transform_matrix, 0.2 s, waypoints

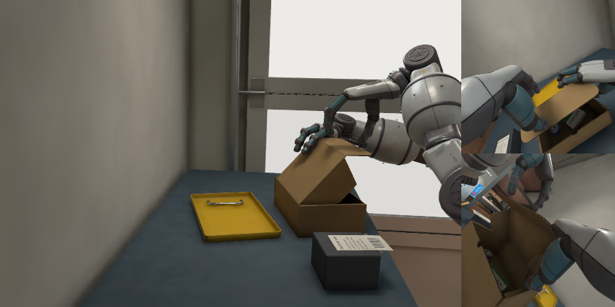R 552 -311 147, 54 51 -66, 33 60 73, 98, tips 22 -1 153, 30 117 155, 6 118 154. L 473 -190 252, 29 -1 -96, -96 0 -29, 71, tips 22 -12 153, 30 -103 155, 6 -104 155. Base. Camera 780 1004 455, 0 -98 -22, -100 0 2
right matrix: -0.773 0.326 0.544 0.552 0.614 0.600 0.513 -0.311 -0.159 0.731 -0.664 0.147; gripper: 0.098; thumb: 0.022 -0.001 0.153; index: 0.030 0.117 0.155; middle: 0.006 0.118 0.154
left matrix: -0.003 -0.957 0.289 0.473 -1.000 0.000 -0.007 -0.190 0.007 -0.289 -0.957 0.252; gripper: 0.071; thumb: 0.022 -0.012 0.153; index: 0.030 -0.103 0.155; middle: 0.006 -0.104 0.155
base: 0.000 0.000 0.000

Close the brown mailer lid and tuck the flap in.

right matrix: -0.773 0.326 0.544 0.553 0.615 0.598 0.515 -0.310 -0.157 0.732 -0.663 0.141; gripper: 0.108; thumb: 0.022 -0.011 0.152; index: 0.030 0.116 0.155
left matrix: 0.067 -0.956 0.287 0.473 -0.998 -0.064 0.021 -0.215 -0.002 -0.288 -0.958 0.248; gripper: 0.070; thumb: 0.022 -0.013 0.153; middle: 0.006 -0.103 0.154
